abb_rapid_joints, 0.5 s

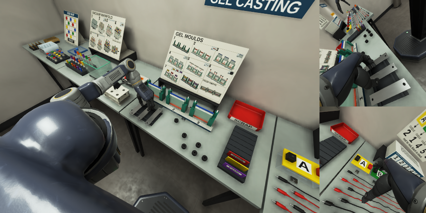R joints 80 66 -63 111 62 -87 17, 452 -359 203, 0 0 -100, 100 0 0, 96, tips 15 -12 123, 21 106 124, 4 106 125, -13 107 122, -28 104 102. L joints 72 71 -84 62 108 -93 -100, 434 406 63, -1 0 -100, -1 100 0, 38, tips 15 -20 124, 24 -73 125, 6 -73 126, -10 -40 66, -21 -40 59. Torso joints 560. Base. Head 37 49. Camera 95 47 618, 52 40 -75, 60 -80 0
T_ROB_R: MoveAbsJ [80.4,65.6,-63.5,111.2,61.5,-86.8,17.1], vmax, fine, tool0;
T_ROB_R: g_MoveTo 96.0;
T_ROB_R: Set_thumb [14.9,-12.0,123.1];
T_ROB_R: Set_index [21.1,105.6,124.2];
T_ROB_R: Set_middle [4.0,106.3,125.3];
T_ROB_R: Set_ring [-12.5,106.7,121.6];
T_ROB_R: Set_little [-28.2,104.4,102.2];
T_ROB_L: MoveAbsJ [72.0,71.5,-84.1,62.1,107.5,-93.3,-99.8], vmax, fine, tool0;
T_ROB_L: g_MoveTo 37.6;
T_ROB_L: Set_thumb [15.1,-20.5,124.5];
T_ROB_L: Set_index [23.7,-73.0,125.1];
T_ROB_L: Set_middle [6.0,-73.2,125.6];
T_ROB_L: Set_ring [-9.8,-40.4,66.0];
T_ROB_L: Set_little [-21.2,-39.5,59.1];
Set_torso [559.6];
Set_base [0.0,0.0,0.0];
Set_head [37.1,48.7];

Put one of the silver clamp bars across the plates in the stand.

T_ROB_L: MoveAbsJ [71.7,68.1,-85.0,60.2,104.6,-90.7,-102.8], vmax, fine, tool0;
T_ROB_L: g_MoveTo 30.0;
T_ROB_L: Set_thumb [15.1,-26.5,124.5];
T_ROB_L: Set_index [23.6,-68.9,125.1];
T_ROB_L: Set_middle [6.0,-67.2,125.6];
T_ROB_L: Set_ring [-9.8,-40.6,65.7];
T_ROB_L: Set_little [-21.8,-39.7,59.1];
